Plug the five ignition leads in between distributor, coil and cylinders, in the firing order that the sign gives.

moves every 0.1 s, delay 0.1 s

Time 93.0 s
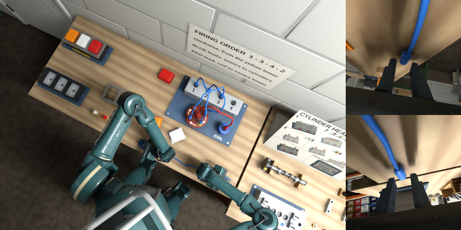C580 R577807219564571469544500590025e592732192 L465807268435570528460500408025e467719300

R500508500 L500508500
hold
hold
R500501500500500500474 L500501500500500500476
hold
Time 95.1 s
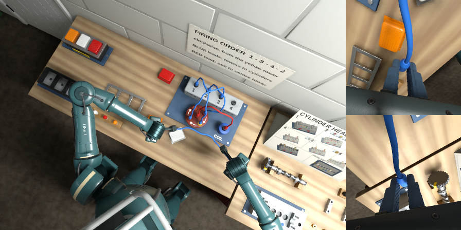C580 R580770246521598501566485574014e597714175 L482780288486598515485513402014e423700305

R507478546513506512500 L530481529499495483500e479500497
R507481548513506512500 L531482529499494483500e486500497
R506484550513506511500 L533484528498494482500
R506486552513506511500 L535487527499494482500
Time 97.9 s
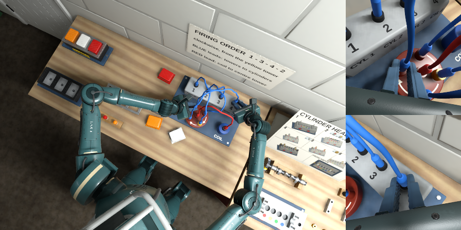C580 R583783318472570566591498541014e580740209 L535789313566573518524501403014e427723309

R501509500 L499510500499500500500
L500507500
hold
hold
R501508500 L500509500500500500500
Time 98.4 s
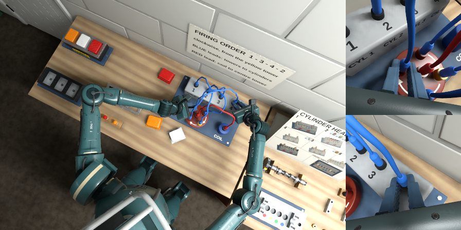C580 R583784318472570566591498541014e579741209 L535790313567572518525501403014e427724309

R501511500 L499511500500500499500e500504500
R501514500 L499514500
R501516500 L499516500499500501500
L499516500
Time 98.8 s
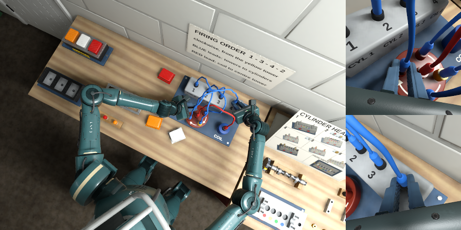C580 R583784318472569567591498541014e579742209 L535791313570569518524501403014e426726309

hold
R501511500
hold
R501506500 L500507500
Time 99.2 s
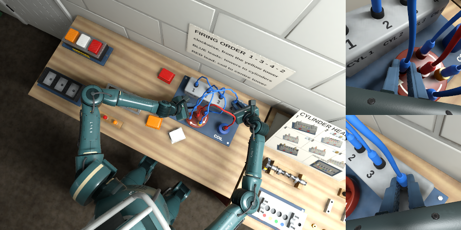C580 R583785318472569567591498541014e579742209 L535792313570569518524501403014e426727309

R501502500 L500502500
R501499500 L500499500
R501497500 L500497500
hold
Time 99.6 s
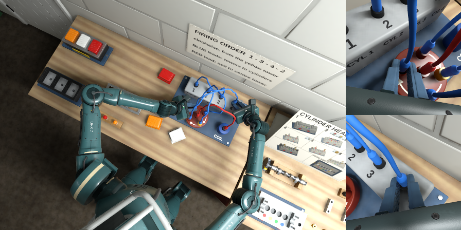C580 R583785318472571565591499541014e579741209 L535792313568571518524500403014e427725309

hold
R501497500501500500511 L500497500500500500511
hold
hold
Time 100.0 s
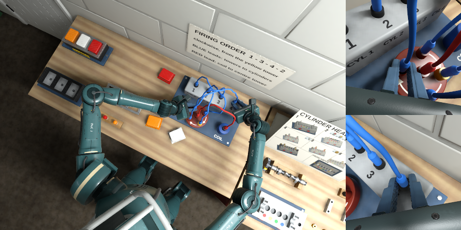C580 R583784318472570565591499541025e579741209 L535791313568571517524500403023e427725309

R499501500
R501496495 L494496499
R505486486 L485486496
R505473478 L479478495501500499500
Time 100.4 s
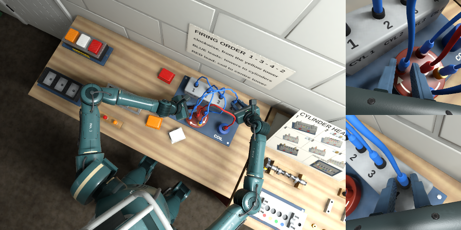C580 R584782315472570565591498541025e582740206 L532788312568571518524501403025e423723308

R500462476 L478477497501500498500
R496456476 L480479500500500498500e475489495
R493455476 L482482502500500498500e476488495
R493455474500500501500 L483483504501500497500
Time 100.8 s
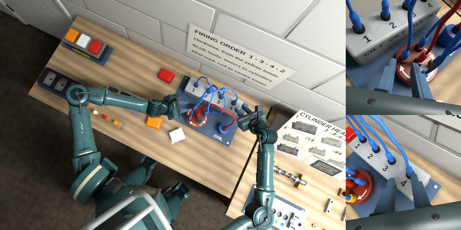C580 R583764305473570566591498540025e591732194 L523779312570569518525501403025e412719306

R495457472501500501500 L483483505501500497500
R498461468502500501500 L482483507501500496500
R502463464503499502500 L480480508501500494500
R509473460504499503500 L475478508501500493500
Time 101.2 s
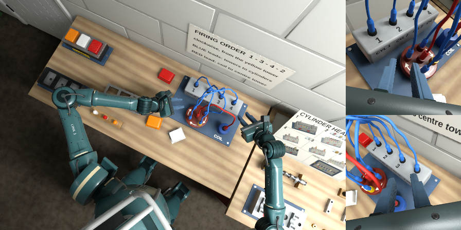C580 R583746291472568568592498540025e596726181 L515771314575564520525501403025e400718302

R517485458506500503500 L471474510502500491500
R522502461508500504500 L469472510502500490500
R525516469510500505500 L468471510502500490500
R522519478510500506500 L472476508502500493500
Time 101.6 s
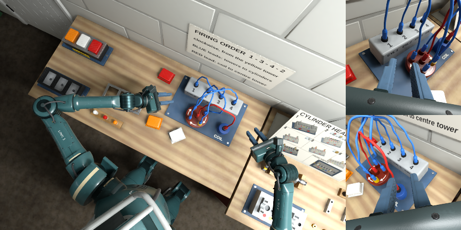C580 R591745275468558575592499540025e599731161 L501759319583552521525500403025e382720291

R513511486509500505500 L480483505501500496500
R506503493507500503500 L489490503
R502500498
L499500501
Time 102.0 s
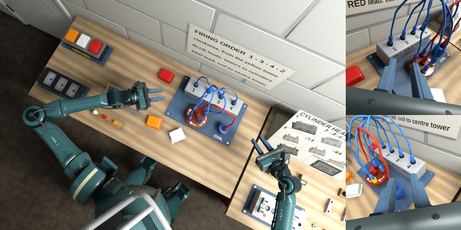C580 R595748271465548581592499540025e598735155 L495754320584549522525500403025e377722286

hold
hold
hold
hold
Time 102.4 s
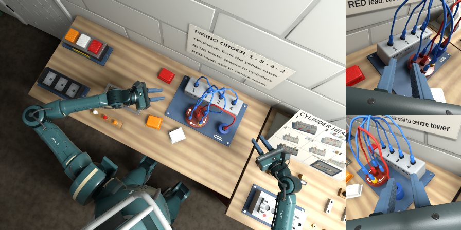C580 R595748271465548580592499540025e598735155 L495754320584549522525500403025e377722286

hold
hold
hold
hold
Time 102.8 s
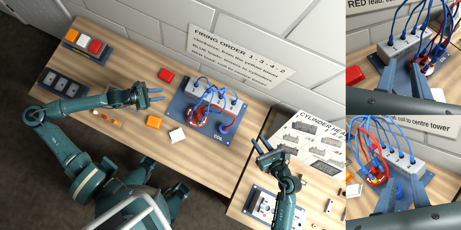C580 R595748271465548580592499540025e598735155 L495754320584549522525500403025e377722286

done
